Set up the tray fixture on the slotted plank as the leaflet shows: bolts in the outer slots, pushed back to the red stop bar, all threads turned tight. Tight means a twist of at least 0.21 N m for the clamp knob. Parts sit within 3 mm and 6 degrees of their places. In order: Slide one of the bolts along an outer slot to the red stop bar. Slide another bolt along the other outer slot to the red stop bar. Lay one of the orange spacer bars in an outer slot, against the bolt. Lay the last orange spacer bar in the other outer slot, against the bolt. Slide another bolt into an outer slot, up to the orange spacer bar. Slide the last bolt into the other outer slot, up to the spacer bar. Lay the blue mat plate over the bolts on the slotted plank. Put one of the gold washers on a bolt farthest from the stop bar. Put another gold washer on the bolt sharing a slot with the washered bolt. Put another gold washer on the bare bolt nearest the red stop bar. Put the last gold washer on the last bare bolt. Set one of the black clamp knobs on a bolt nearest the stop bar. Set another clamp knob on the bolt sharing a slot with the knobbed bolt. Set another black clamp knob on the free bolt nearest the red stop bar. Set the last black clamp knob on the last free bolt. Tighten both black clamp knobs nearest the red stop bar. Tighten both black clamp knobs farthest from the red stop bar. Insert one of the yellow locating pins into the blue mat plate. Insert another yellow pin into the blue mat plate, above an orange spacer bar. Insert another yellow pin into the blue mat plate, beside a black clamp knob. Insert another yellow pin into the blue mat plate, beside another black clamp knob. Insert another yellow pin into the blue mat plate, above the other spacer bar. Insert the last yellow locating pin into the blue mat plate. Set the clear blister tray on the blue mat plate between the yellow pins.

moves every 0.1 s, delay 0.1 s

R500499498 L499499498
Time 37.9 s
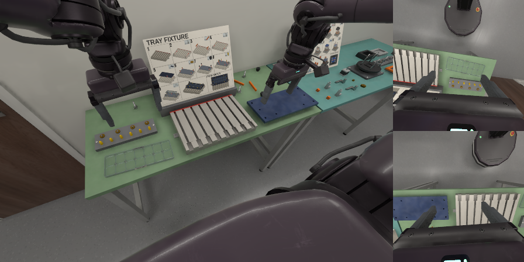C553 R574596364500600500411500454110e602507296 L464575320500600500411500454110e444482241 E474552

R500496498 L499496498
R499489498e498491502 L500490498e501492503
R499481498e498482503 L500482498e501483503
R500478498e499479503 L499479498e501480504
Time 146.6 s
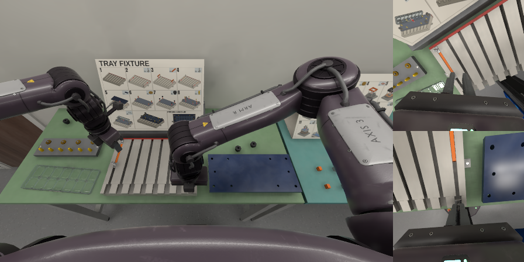C554 R498648295500600500600500501006e562549311 L427634326500600500583500444018e383541272 E500554

hold
R501501499
R501503500500500501500
R501505500
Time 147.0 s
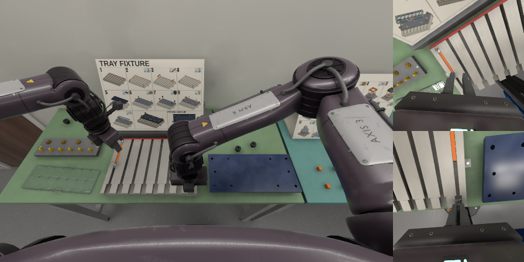C554 R498648295500600500600500501006e563550312 L427634326500600500583500444018e383541272 E500554

R501505499
R501505498
R501505499
R501505499
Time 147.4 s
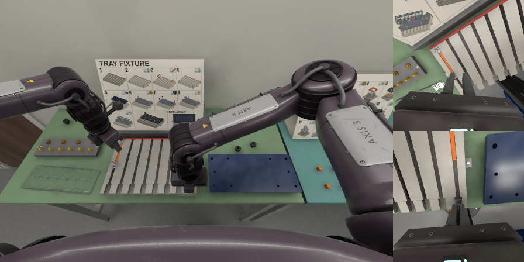C554 R497651295500600500600500501006e562551311 L427634326500600500583500444018e383541272 E500554

R501504499
R501502499
R501501501
R501500503
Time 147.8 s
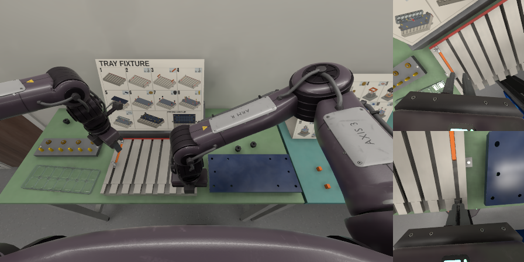C554 R498653295500600500600500501006e562552311 L427634326500600500583500444018e383541272 E500554

R501499504
R501499505500500500500
R501499505
R501499503
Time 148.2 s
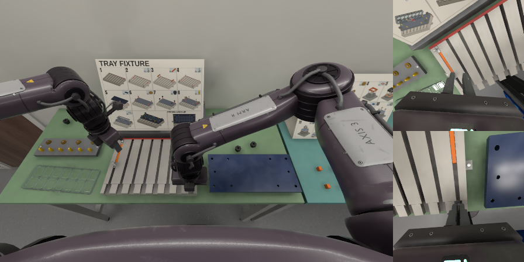C554 R498653298500600500600500501006e563552311 L427634326500600500583500444018e383541272 E500554

hold
hold
R501499512
R501500526
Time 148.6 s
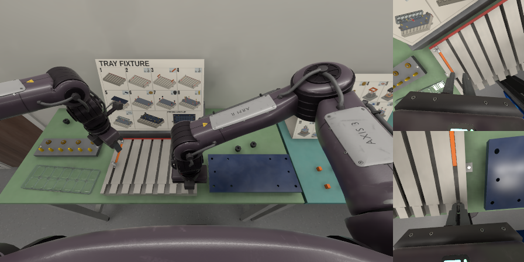C554 R498653301500600500600500501006e563551312 L427634326500600500583500444018e383541272 E500554

R500500532
R500499532
R500499530
R501499525
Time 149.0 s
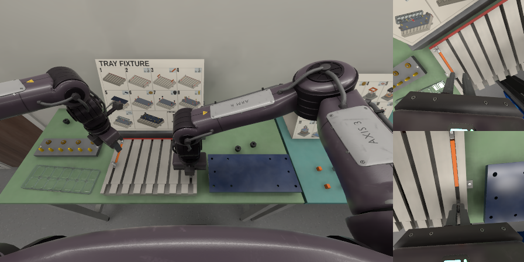C554 R497653313500600499600500501006e563550311 L427634326500600500583500444018e383541272 E500554

R501499515
R500499507
R500499502
hold
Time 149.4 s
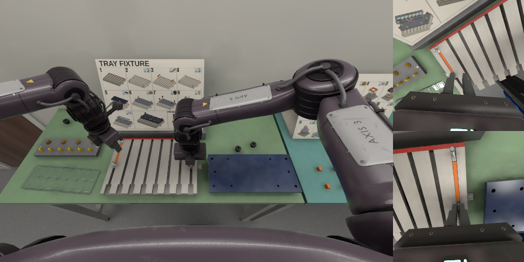C554 R497653319500600499600500501006e563550311 L427634326500600500583500444018e383541272 E500554

hold
hold
R501500501501500500512
hold
hold
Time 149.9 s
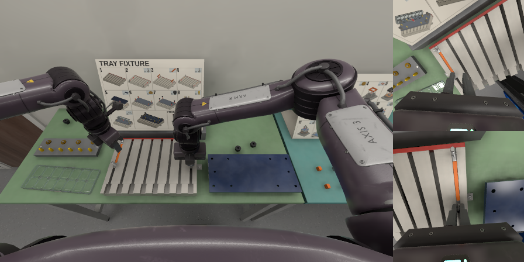C554 R497653320501600499600500502006e562550312 L427634326500600500583500444018e383541272 E500554

hold
R501499500
hold
R501491498500501501500e501493501 L507499497500496500540
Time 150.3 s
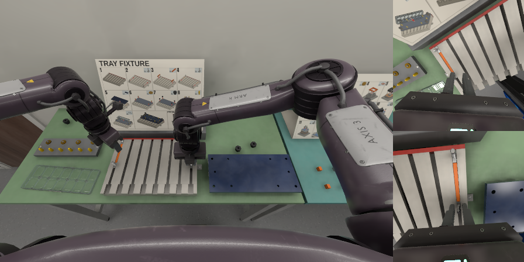C554 R497653320500600500600500501018e563550311 L427634326500600500583500444018e383541272 E500554

R501477498500504501500 L517499495500489500540
R510469498500508500540 L527500494500482500540
R526470497500513500540 L536501493500476500540
R540478497500517500540e535478493 L542501492500472501540
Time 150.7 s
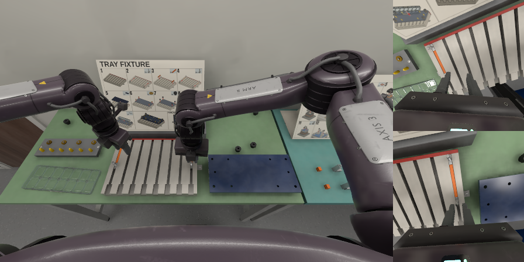C554 R503642320500600500599500489018e571545311 L438636324500600499594500467052e387542278 E500554

R552490496500519500540e541482489 L544501492501471501540
R558496495499520500540e550493485 L544501491501471500540e524497525
R559499495499520500540 L544501491500470499540e527494526
R559500495500521499540 L543502491500470500528e528499526
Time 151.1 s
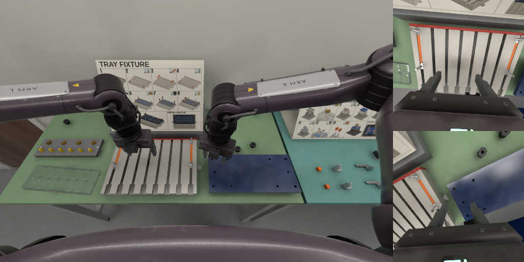C554 R526639318499600500592500460073e592539304 L456637321500600500599500512097e396541289 E500554

R559500495500521499537 L542502491500470500500e531503525
R559499495500520500500 L542501491500470500500e534496524
R559500495500520500500 L542501491500470500500e535495522
R559500495500521500500 L543501492501470500500e537494520
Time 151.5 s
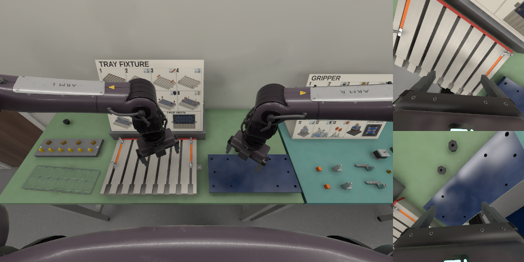C554 R552639317499600500574501433110e613540288 L475637318499600500584501554110e410540299 E500554

R558500495500521499500 L543502491500470500500e537499518
R557499495500521499500 L542501491500470500500e538505516
R557499496500521499500 L541502492500470499500e540501513
R558500495499520499500 L540504492501470499500e539502510
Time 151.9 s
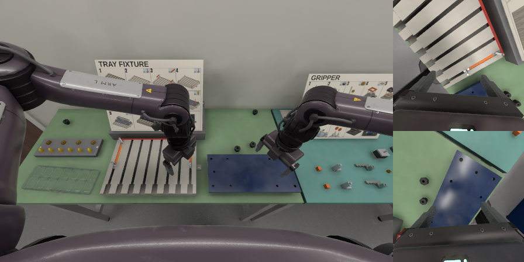C554 R578640316500600500548500412110e627543268 L494639315500600499551501586110e427540307 E500554

R557499495500520500500 L539506492501470500500e537508509
R553503495500521500500e511510467 L532511493500473500500e535506506
R546511496500521499500 L522516495500477500500e528506503
R533519496500519499500 L512519497500483499500
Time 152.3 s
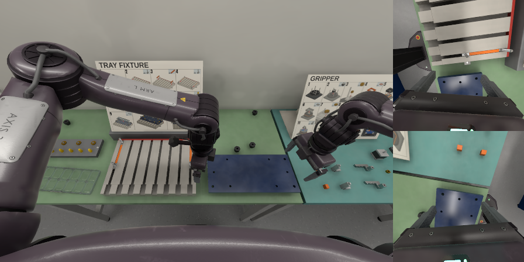C554 R601642314499600499518500402110e632548253 L508644313499600500512500599110e442543310 E500554

R516522499500516499500 L505518498500488499500
R505518499500511499500 L500513499500493500500
R500508499 L498506499500497500500
hold
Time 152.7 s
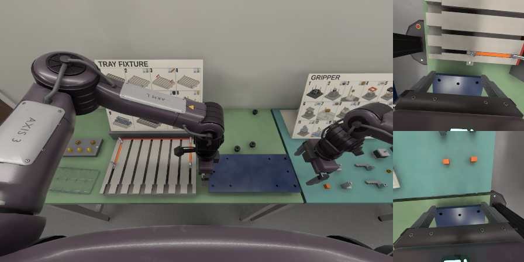C554 R606649314500600499501499400110e633549252 L510649312499600499499501600110e444547310 E500554

hold
hold
hold
hold
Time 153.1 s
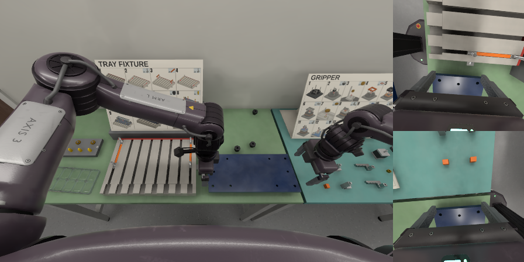C554 R606649314500600500502500400110e633549252 L510649312499600500499500600110e444547310 E500554

R497498501 L498499500
hold
hold
hold
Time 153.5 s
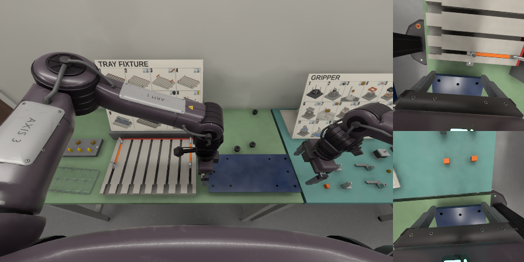C554 R606649314500600500502500400110e633549253 L510649312500600500499500600110e444547310 E500554

R499507497500501500500 L500508500501500499500
R499515497 L500516500
R499518498 L499518500
R499517499 L499517500
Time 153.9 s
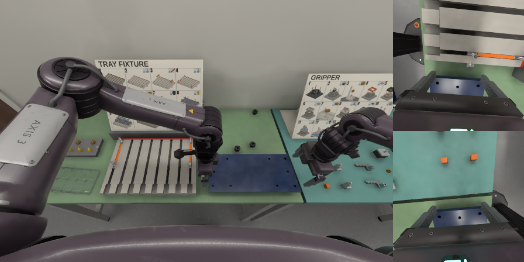C554 R606655314500600500501500400110e632550255 L510655313500600500499500600110e444551310 E500554

R499513498 L499513499
R498507498 L500508498
R496502499 L503503498
R493500499 L505500499
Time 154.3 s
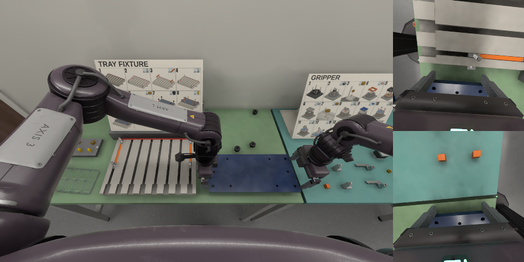C554 R605659314500600499501499400110e632550256 L511659313500600500499500600110e446553310 E500554

R492499499 L506499499
R493499499 L505499499
R492499500 L507499499
R490499500 L509499499
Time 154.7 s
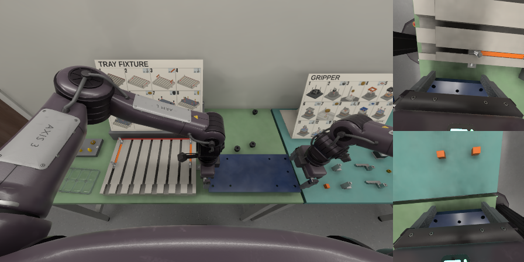C554 R604659314501600499501499400110e631550258 L512659313498600500499500600110e448554310 E500554

R488499500 L510499498
R487499500 L511499498
L512499498
hold
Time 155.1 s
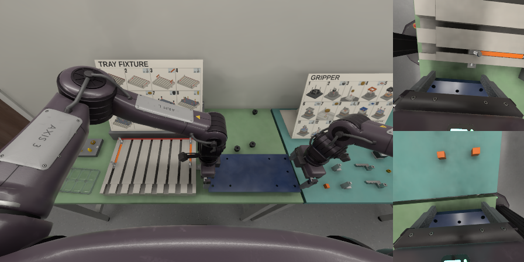C554 R604659314503600499501499400110e631550258 L511659313497600500499500600110e449554310 E500554

hold
R487488500 L512488498e502492500
R487476500 L512477498
R487469501 L512469499
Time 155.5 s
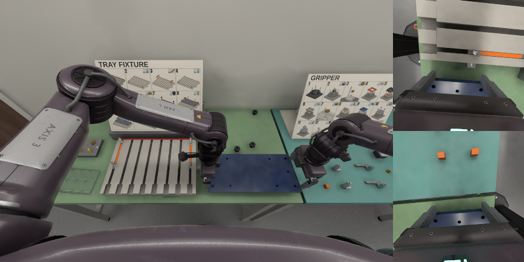C554 R604656313503600499501499400110e631550256 L511656313496600500499500600110e448552310 E500554

R486469499 L511468497
R480471501 L505469498
R472475503 L496474501
R459483507 L484482505
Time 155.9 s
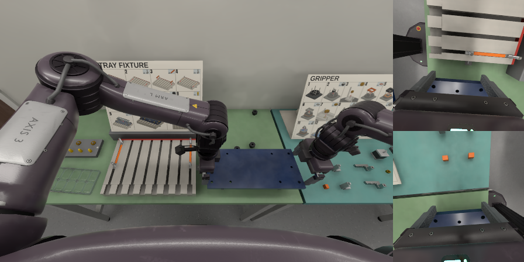C554 R600645314503600499501499400110e631549255 L507646313496600500499500600110e442546310 E500554

R449490510 L473489507e466490496
R443494511 L468493508
R443495510 L468494508
R443496509 L468494507
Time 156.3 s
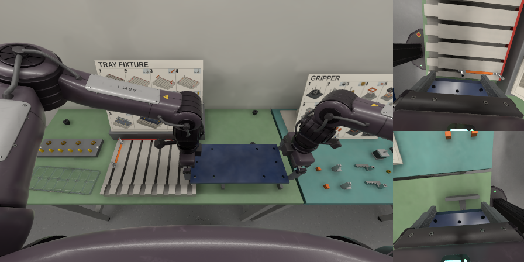C554 R582643318503600499501499400110e627547268 L490643317497600500499500600110e426542306 E500554

R443496509 L468495507
R443496510e476497538 L468496508e465494485
R443496510e473496537 L468496508
R443495510 L467495508
